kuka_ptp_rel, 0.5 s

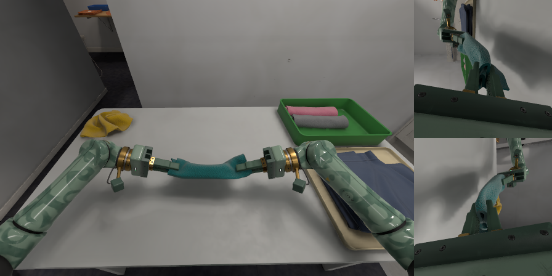R joints 34 39 -28 102 130 -79 37, 471 -103 108, -1 95 -32, -12 32 94, 13. L joints 34 37 -28 102 128 -79 38, 476 98 109, 0 -95 -33, 15 32 -94, 13. Torso joints 236. Base. Head 0 45. Camera 192 0 522, 71 0 -71, 0 -100 0

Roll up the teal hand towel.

R: PTP_REL {A1 0.00, A2 -0.62, A3 0.54, A4 -0.19, A5 -0.47, A6 -0.89, A7 -3.44}
R: GRIP(8.7)
L: PTP_REL {A1 0.28, A2 -0.48, A3 0.27, A4 -0.08, A5 -0.67, A6 -0.88, A7 -3.08}
L: GRIP(7.2)
